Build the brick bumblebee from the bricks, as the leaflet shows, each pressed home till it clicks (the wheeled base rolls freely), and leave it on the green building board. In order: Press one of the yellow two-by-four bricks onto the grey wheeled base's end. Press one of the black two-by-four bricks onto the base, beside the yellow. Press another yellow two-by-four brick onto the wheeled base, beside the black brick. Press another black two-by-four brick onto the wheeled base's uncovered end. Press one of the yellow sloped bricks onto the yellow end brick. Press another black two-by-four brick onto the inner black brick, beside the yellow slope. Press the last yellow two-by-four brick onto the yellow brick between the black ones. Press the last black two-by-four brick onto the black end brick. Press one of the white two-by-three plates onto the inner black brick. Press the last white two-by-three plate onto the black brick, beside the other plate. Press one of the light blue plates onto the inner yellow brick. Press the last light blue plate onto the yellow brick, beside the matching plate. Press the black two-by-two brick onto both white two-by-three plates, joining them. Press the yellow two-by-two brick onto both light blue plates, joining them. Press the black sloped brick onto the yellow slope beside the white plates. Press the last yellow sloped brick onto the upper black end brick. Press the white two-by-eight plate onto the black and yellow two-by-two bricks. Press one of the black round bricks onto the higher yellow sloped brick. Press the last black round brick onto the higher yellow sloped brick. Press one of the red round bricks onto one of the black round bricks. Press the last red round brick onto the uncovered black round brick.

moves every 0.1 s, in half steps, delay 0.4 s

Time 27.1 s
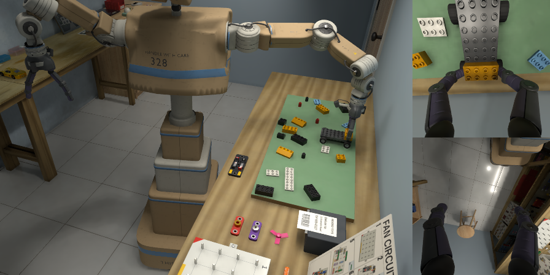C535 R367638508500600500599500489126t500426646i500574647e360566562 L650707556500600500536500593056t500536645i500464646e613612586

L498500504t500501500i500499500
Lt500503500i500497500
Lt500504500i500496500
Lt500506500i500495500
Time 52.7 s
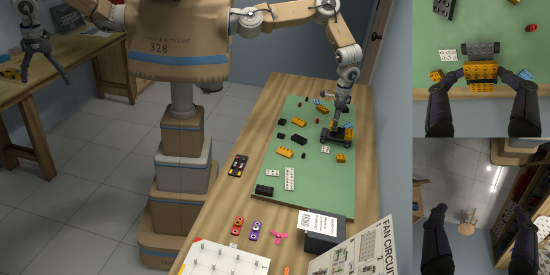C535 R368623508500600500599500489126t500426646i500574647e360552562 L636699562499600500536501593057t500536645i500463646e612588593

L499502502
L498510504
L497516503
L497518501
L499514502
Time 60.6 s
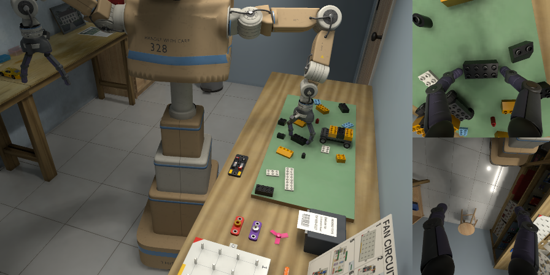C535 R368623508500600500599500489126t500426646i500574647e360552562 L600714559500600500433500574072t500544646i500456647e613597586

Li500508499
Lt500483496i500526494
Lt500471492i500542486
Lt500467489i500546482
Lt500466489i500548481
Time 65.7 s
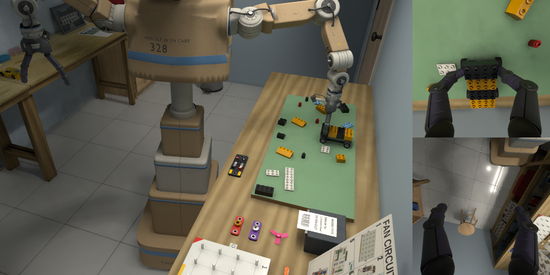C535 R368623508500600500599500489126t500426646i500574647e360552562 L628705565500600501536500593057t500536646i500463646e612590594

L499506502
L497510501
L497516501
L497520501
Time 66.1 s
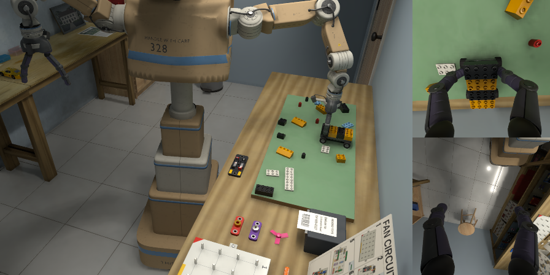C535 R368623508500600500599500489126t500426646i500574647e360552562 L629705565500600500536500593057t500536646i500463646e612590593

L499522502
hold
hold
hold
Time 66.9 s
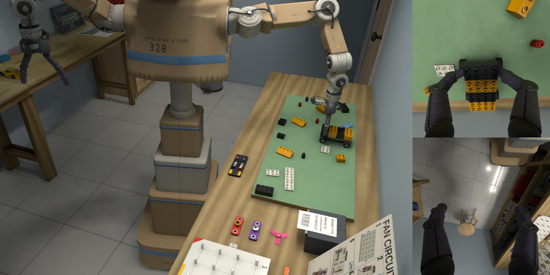C535 R367624508500600500599500489126t500426646i500574647e360552562 L628707565500600500536500593056t500536645i500463646e612591592

L499500502t500501500i500499500
Lt500503500i500497500
Lt500504500i500495500
Lt500506500i500494500
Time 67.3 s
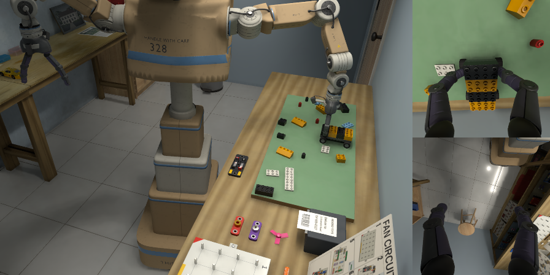C535 R368623508500600500599500489126t500426646i500574647e360552562 L629707565500600500536500593057t500536645i500463646e612591592

Li500496500
hold
hold
Lt500500501i500500501
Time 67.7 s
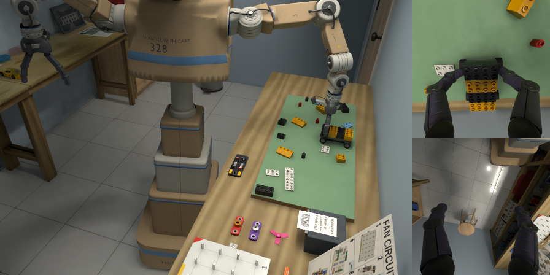C535 R368623508500600500599500489126t500426646i500574647e360552562 L629707565500600501536500593065t500541645i500459646e612591592

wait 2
Li500501500
L497496501
L497486501
L498472504i500499500
L497458507500508500500
L492452512500518500500
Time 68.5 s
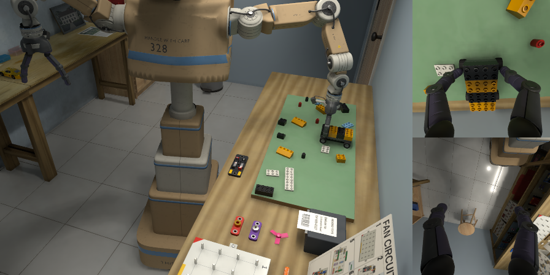C535 R368623508500600500599500489126t500426646i500574647e360552562 L629707565500600500536500593071t500544646i500456647e612591592

L484468521500534500500
L481488529500550500500
L479496532500558500500
L477498531499560502500e493484515
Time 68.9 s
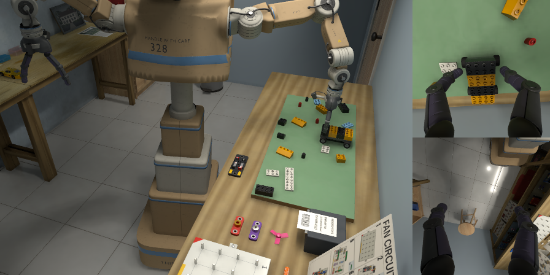C535 R368623508500600500599500489126t500426646i500574647e360552562 L628700565500600500540500592072t500544646i500456647e611588595

L476498533499558502500e493488515
L476498533500560500500e493486515
L476496533500560500500
L476496533500560500500
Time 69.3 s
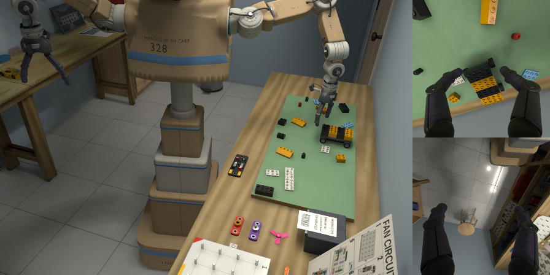C535 R368623508500600500599500489126t500426646i500574647e360552562 L624698571500600500571500570072t500544646i500456647e610582599

L479498532500558500500
L479498532500558500500
L476498533500560500500
L476498533500560500500
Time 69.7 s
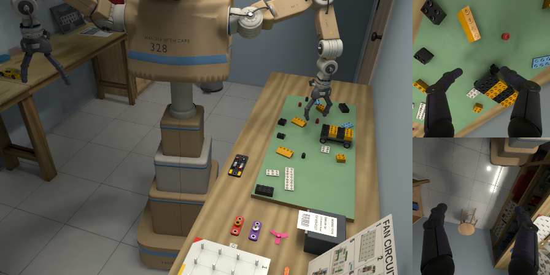C535 R368623508500600500599500489126t500426646i500574647e360552562 L619698578500600500595500531072t500544646i500456647e608579602

L479498532499560502500
L479500532499558502500e495494511
L479506532498558499500
L480510530498560499500
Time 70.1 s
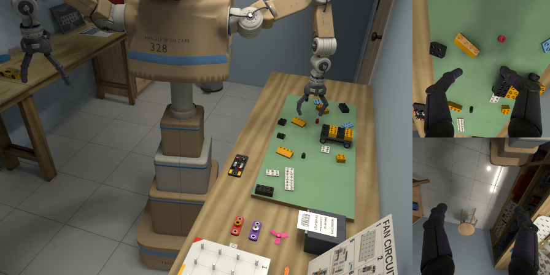C535 R368623508500600500599500489126t500426646i500574647e360552562 L615698585500600501599500486072t500544646i500456647e607576603

L482514525500554500500
L487518518500544500500
L492522512500526500500
L498522505
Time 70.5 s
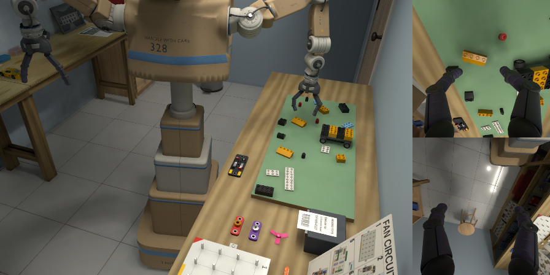C535 R368623508500600500599500489126t500426646i500574647e360552562 L610699591500600500583500444072t500544646i500456647e606575605

L497514503500502500500
L497504501
hold
hold
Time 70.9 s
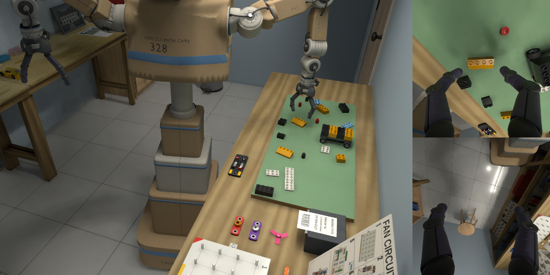C535 R368623508500600500599500489126t500426646i500574647e360552562 L608704595500600500565500424072t500544646i500456647e607578603

hold
L497500501500498500500
L494502499
L494508499
L496514498
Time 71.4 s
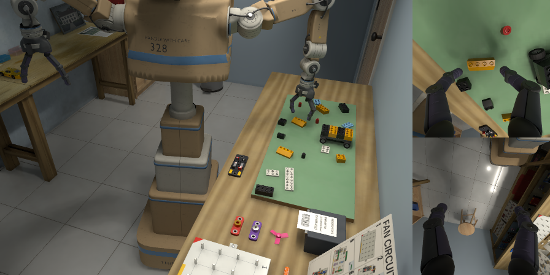C535 R368623508500600500599500489126t500426646i500574647e360552562 L608706594500600500565500424072t500544646i500456647e608580602

L498524499
L497530501e509534491
L497528501
L498518504
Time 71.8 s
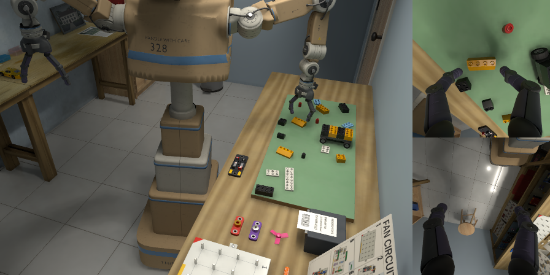C535 R368623508500600500599500489126t500426646i500574647e360552562 L607708594500600500565500424072t500544646i500456647e609581602

hold
L497500501
L497498501
Lt500496500i500505500
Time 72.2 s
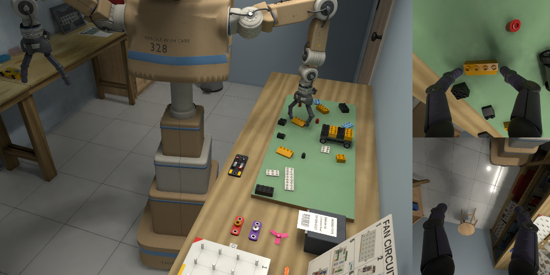C535 R368623508500600500599500488126t500426646i500574647e360552562 L607714594499600500565500424072t500544646i500456647e610587599

hold
Lt500495500
Lt500495500i500505500
Lt500495500i500505500
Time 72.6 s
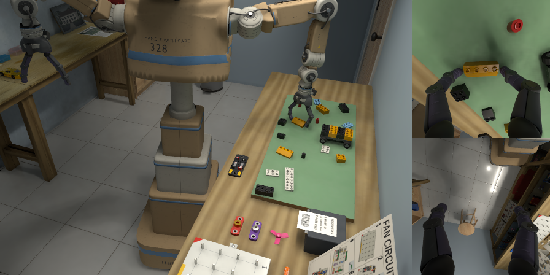C535 R368623508500600500599500489126t500426646i500574647e360552562 L607715594500600500565500424072t500544646i500456647e611588598

Lt500500499i500501500
Lt500488498i500518497
Lt500476494i500535490
Lt500467489i500547481
Li500546482
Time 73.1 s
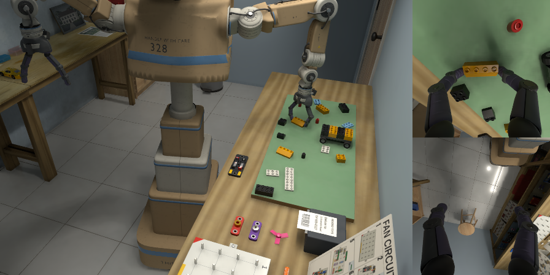C535 R368623508500600500599500489126t500426646i500574647e360552562 L607715594500600500565500424061t500538647i500461647e611588599

Lt500466489i500547481
Lt500467489
hold
hold
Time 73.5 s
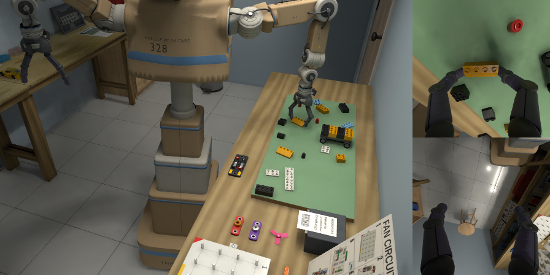C535 R368623508500600500599500489126t500426646i500574647e360552562 L607715594500600500565500424057t500536646i500463646e611588599

L499484502
L500468500500496500500
L505452498500484500500
L513442491500470500500
L523446482500456500500
L532454473500444500500
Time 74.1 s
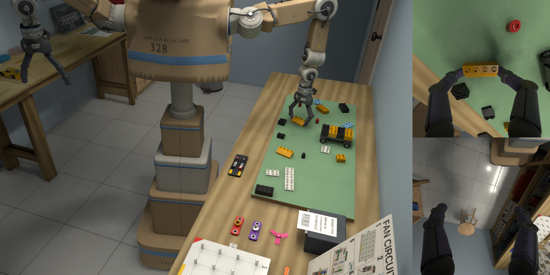C535 R368623508500600500599500489126t500426646i500574647e360552562 L607713594500600500566500425057t500536645i500463646e611587599

L540464465500438500500
L545474463500438500500
L546482461500438500500e504510495
L547488460500436500500
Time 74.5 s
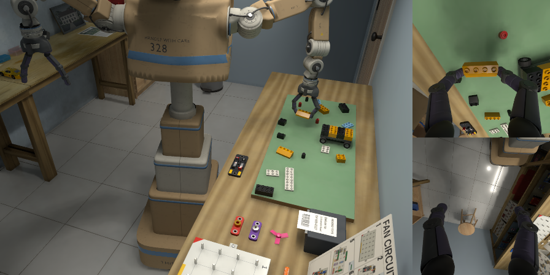C535 R368623508500600500599500488126t500426646i500574647e360552562 L611701590500600500584500445057t500536645i500463646e607578604

L547492460500438500500
L549494460500438500500
L549496460500438500500
L548498458500436500500
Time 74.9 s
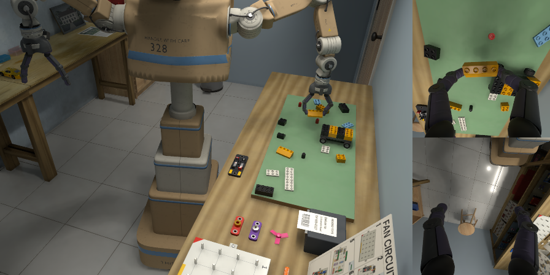C535 R368623508500600500599500489126t500426646i500574647e360552562 L621697582500600500599500490057t500536645i500463646e607576603

L548498458500436500500
L548496458501436498500
L549496460503438499500
L546498461500440500500
